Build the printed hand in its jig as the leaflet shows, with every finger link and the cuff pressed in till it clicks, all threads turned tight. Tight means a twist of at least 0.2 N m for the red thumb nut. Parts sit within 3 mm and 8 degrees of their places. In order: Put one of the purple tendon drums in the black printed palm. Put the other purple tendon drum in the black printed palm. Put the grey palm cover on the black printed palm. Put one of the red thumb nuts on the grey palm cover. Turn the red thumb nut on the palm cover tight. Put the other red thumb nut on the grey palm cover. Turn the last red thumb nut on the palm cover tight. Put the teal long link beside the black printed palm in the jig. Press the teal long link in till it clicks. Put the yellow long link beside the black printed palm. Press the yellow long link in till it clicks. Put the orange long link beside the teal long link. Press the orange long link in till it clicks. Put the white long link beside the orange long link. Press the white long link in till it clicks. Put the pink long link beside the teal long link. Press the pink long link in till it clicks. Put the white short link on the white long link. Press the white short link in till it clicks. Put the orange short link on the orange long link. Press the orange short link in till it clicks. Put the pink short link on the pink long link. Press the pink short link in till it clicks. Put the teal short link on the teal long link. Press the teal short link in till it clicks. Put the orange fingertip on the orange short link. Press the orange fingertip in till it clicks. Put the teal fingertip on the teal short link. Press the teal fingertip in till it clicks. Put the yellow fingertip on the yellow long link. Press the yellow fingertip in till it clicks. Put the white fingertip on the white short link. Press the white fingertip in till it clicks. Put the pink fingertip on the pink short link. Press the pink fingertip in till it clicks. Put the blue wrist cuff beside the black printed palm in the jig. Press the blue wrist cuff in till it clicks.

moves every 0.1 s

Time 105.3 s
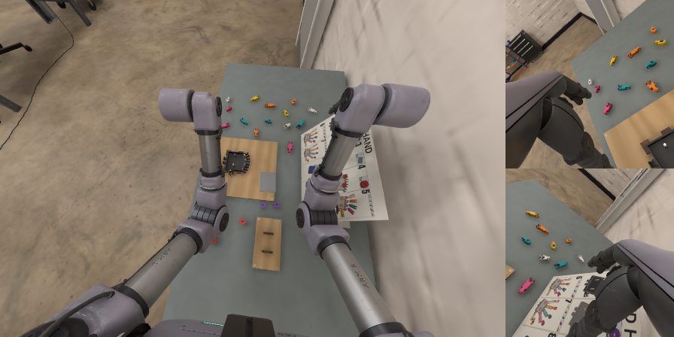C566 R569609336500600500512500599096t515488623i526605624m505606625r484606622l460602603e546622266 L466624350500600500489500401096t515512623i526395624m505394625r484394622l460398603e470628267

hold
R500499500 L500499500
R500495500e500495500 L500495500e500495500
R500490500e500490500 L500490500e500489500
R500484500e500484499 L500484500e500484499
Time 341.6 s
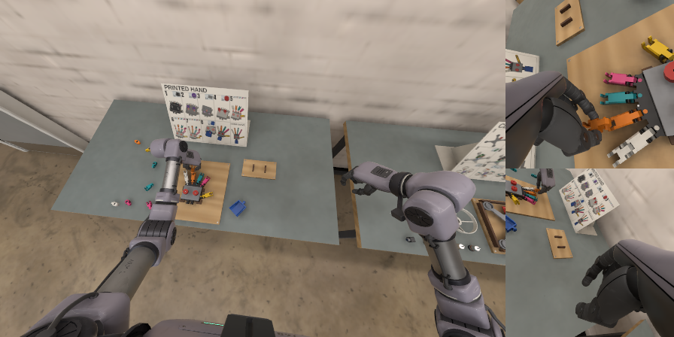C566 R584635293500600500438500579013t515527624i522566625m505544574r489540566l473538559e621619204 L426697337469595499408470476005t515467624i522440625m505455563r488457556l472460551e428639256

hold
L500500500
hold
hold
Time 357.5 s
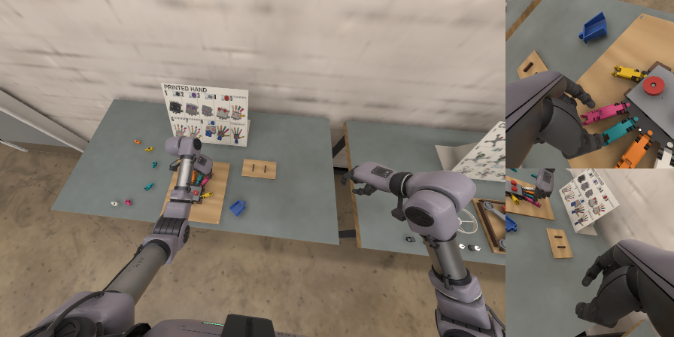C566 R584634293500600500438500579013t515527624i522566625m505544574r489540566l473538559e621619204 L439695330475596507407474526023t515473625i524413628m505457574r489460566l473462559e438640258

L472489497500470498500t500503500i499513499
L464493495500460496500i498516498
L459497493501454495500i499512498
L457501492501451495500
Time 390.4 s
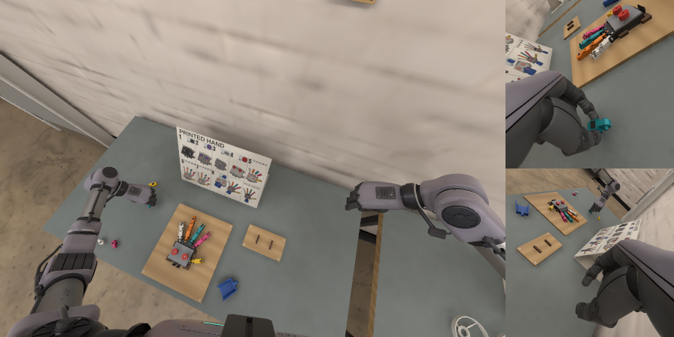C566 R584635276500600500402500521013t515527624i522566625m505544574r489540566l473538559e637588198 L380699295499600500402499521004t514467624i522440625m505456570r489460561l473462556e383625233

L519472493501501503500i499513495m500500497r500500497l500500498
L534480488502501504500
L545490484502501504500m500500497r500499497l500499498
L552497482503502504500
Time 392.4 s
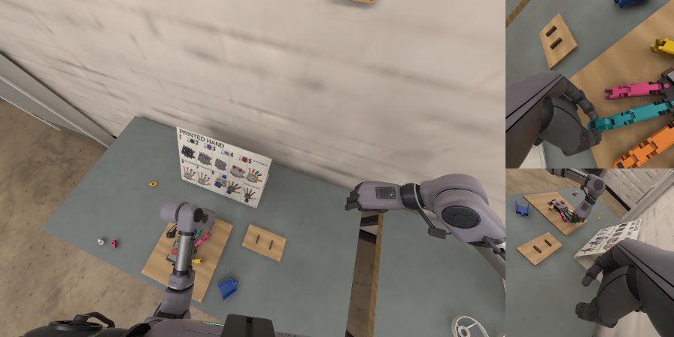C566 R584635276500600500402500521013t515527624i522566625m505544574r489540566l473538559e637588198 L447698272473595515408470527005t514467624i522440625m505454563r488457556l472459550e444650196

L500505500501493498500
L500504500501495498500
L500502500
L502501500500500499500
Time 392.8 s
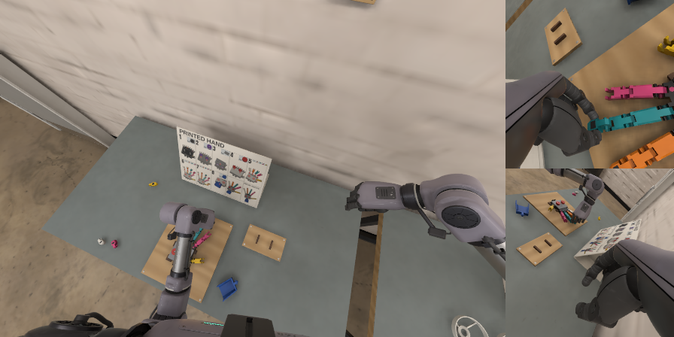C566 R584635276500600500402500521013t515527624i522566625m505544574r489540566l473538559e637588198 L447699271475596514406472521005t514467624i522440625m505454563r488457556l472459550e442649194

L502501499499500497500
L500502500496500492500
L496503502492500487500
L495505503490500485500
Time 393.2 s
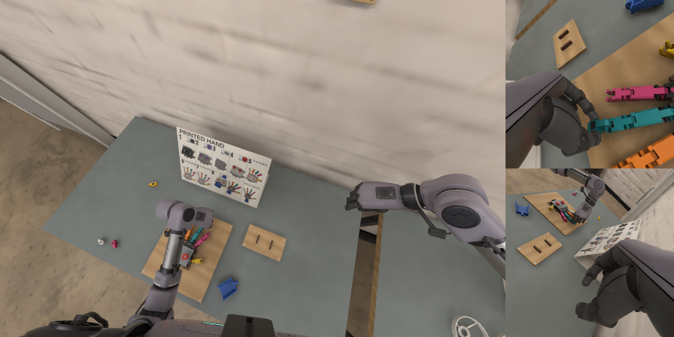C566 R584635276500600500402500521013t515527624i522566625m505544574r489540566l473538559e637588198 L447700272487599507404485523005t514467624i522441625m505454563r488457556l472459550e432649197

L495505502491500485500
L497505502494500488500
L497505501497499493500t505486496
hold
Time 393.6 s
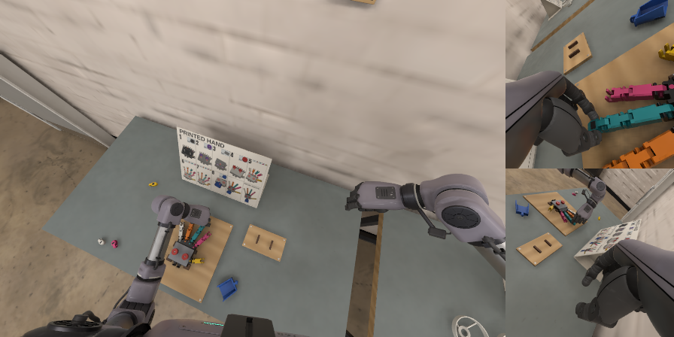C566 R584635276500600500402500521013t515527624i522566625m505544574r489540566l473538559e637588198 L446702272500600499403501522005t515467624i522441625m505454563r488457556l472459550e418647202

L500501500499500499500
hold
hold
hold
hold
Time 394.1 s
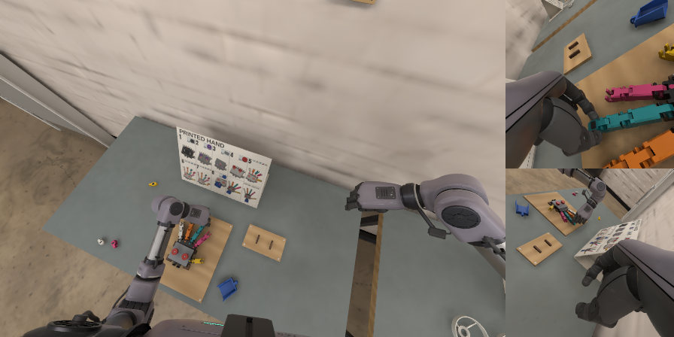C566 R584635276500600500402500521013t515527624i522566625m505544574r489540566l473538559e637588198 L446702272501600498403501523005t515468624i522441625m505454563r488457556l472459550e417647202

L501501500
hold
hold
hold
Lt502493498i500506498
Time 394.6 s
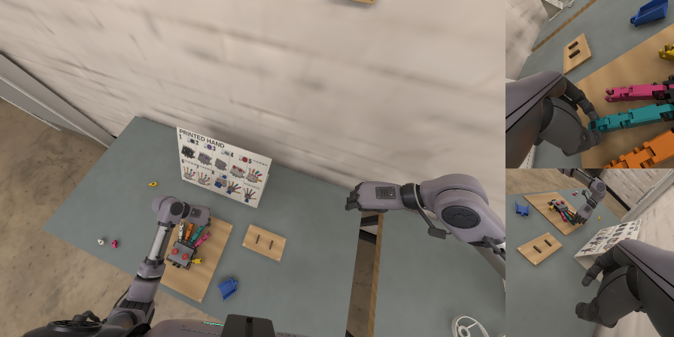C566 R584635276500600500402500521013t515527624i522566625m505544574r489540566l473538559e637588198 L446703272501600498403501523006t515468624i522440625m505454563r488457556l472459550e418647202

Lt500501500i500501500
Li500499500
hold
Lt501500500i500499500
Lt500501500i500499500
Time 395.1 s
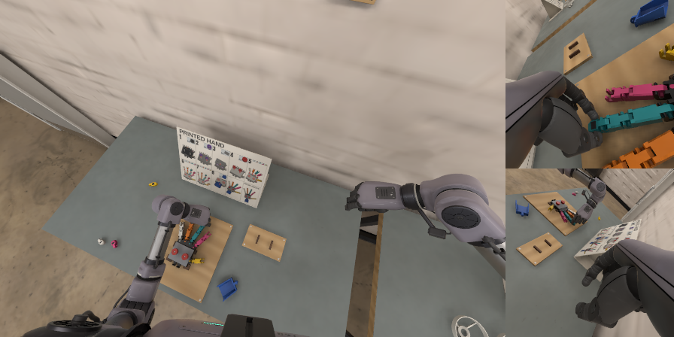C566 R584635276500600500402500521013t515527624i522566625m505544574r489540566l473538559e637588198 L446703272501600498403501523008t515470624i522439625m505454563r488457556l472459550e418647202

Lt500503500i500496500
Lt500504500
Lt500503500i500498500m500500501r500501501l500501501
Lt500501500i500499500m500501505r500502505l500501504
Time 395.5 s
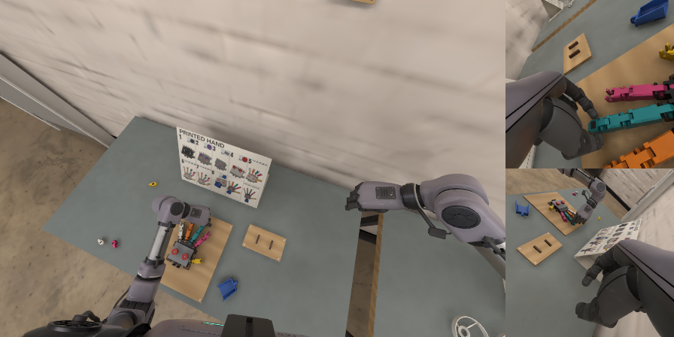C566 R584635276500600500402500521013t515527624i522566625m505544574r489540566l473538559e637588198 L446703272501600498403501523014t515473624i522436625m505455563r488457556l472460551e418647202

L500497500i500499500m500502507r500503506
L500492500501500501500m500502507r500502508l500501504
L497489500502502506500m500501506l500501504
L492489498504505515500m500500505r500500504l500501504
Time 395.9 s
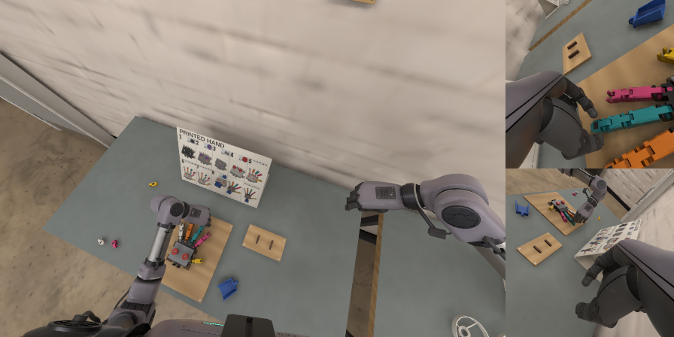C566 R584635276500600500402500521013t515527624i522566625m505544574r489540566l473538559e637588198 L445699272495600501403495525013t515473624i522435625m505457572r489460564l473461556e419647202

L491492497506506519500l500501504
L492494497505505517500
L494497498503503512500
L497501500502502506500
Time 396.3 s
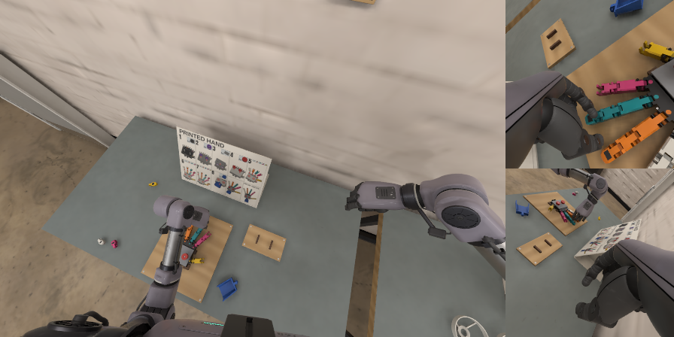C566 R584635276500600500402500521013t515527624i522566625m505544574r489540566l473538559e637588198 L441697271475596508408473529013t515473624i522435625m505456574r489460566l473462559e432650199

L500506499
L501509498
L502511499i500499501
L501513499i500496502
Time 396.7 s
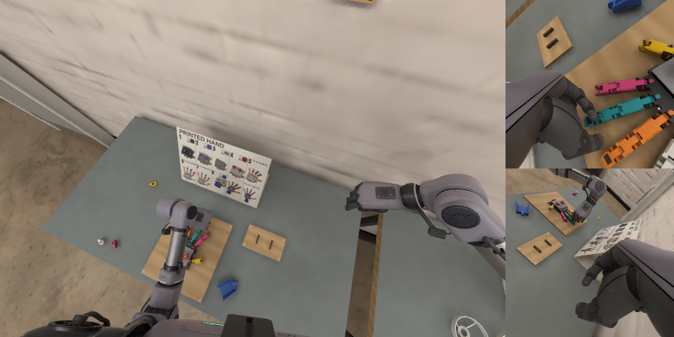C566 R584635276500600500402500521013t515527624i522566625m505544574r489540566l473538559e637588198 L442700271475596508408473530009t515473624i522442623m505456574r489460566l473462559e435650198

L500514499500500501500i500492503
L498514499i501488504
L497513500i501484505
Li502480507
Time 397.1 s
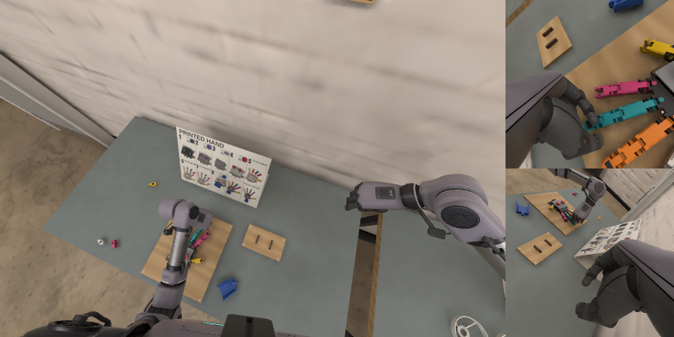C566 R584635276500600500402500521013t515527624i522566625m505544574r489540566l473538559e637588198 L444701270475596508408473530006t515473624i521447620m505456574r489460566l473462559e437650198

Li502477507
Li502473508
Li502471508
R500499505500505500500t500497500i500503500 L494505501i503469508
R500499513500514500500 L492493502i503468507
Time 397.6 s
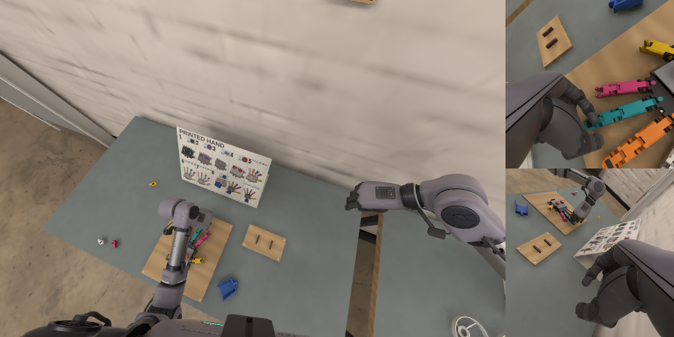C566 R584635277500600500403500523014t515526624i522567625m505544574r489540566l473538559e637588198 L443700271474596508408473530008t515473624i521443623m505456574r489460566l473462559e437650198

R499500523500526500500 L493483503500500500500i503469505
R499500533500538500500 L497477503500499499500i502475501
R499499535500540500500 L495468508500497497500i500501499
R498499530501534500500 L491456515499495495500i498517498
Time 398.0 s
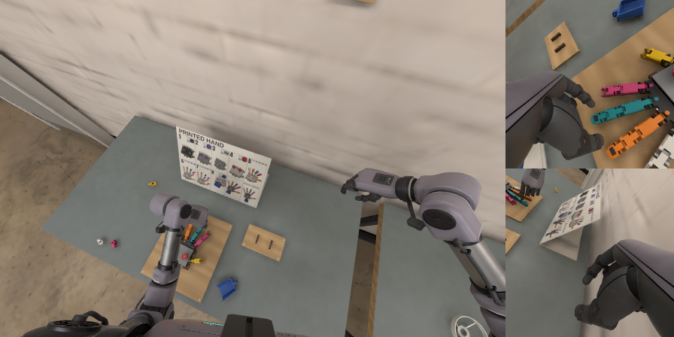C566 R584634289499600499424500565017t515524624i522569625m505544574r489540566l473538559e629607201 L441690273475597508408474528023t515473624i524414628m505456574r489460566l473462559e429650201

R498500519501522499500 L489448520498493494500i498519498
R500500509500510499500 L490446521498493493500i499514498
L490447522498493492500
L489446522498492492500
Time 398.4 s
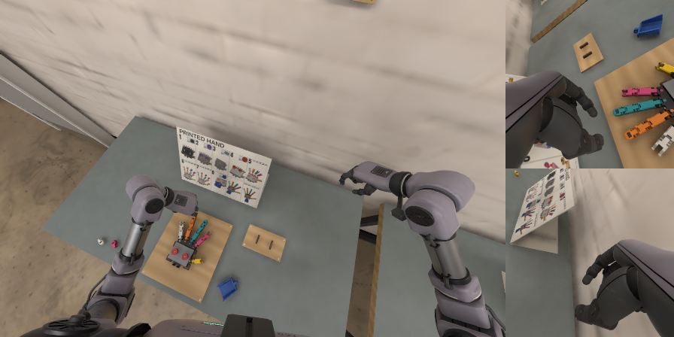C566 R584634294499600500438500578017t515524624i522569625m505544574r489540566l473538559e621619205 L437668281483599504403483519013t515473624i522433625m505456574r489460566l473462559e399640214

L489446521498492492500
L489446520498492491500
L490448520499492491500
L490454519499493492500
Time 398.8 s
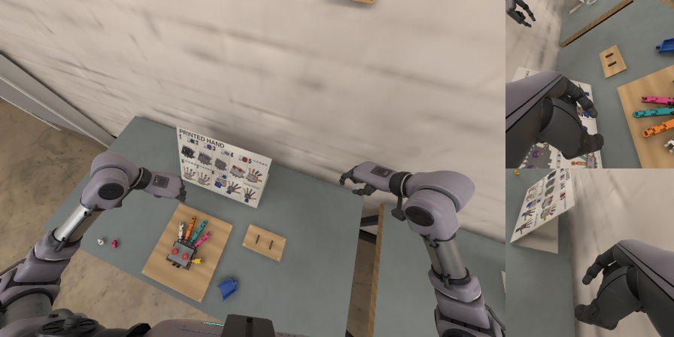C566 R584635294499600500438500578017t515524624i522569625m505544574r489540566l473538559e621620205 L432646289493600501401493509013t515473624i522434625m505456574r489460566l473462559e370610227

L493465515500494494500
L496477510500496495500
L498487506500498497500
L499494503
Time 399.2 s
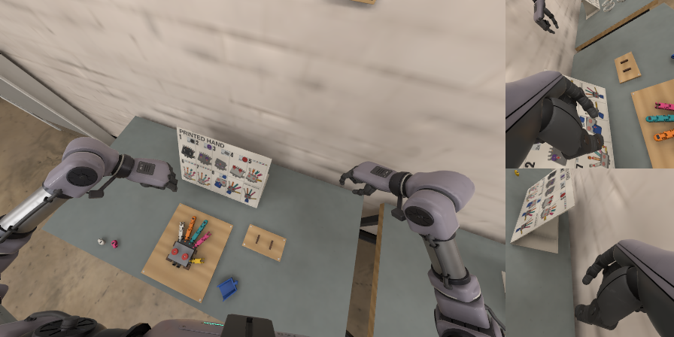C566 R584635294500600500438500578017t515524624i522569625m505544574r489540566l473538559e621620205 L430635294499600500400499503013t515473624i522434625m505456574r489460566l473462559e362591230

hold
hold
hold
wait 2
B500500506
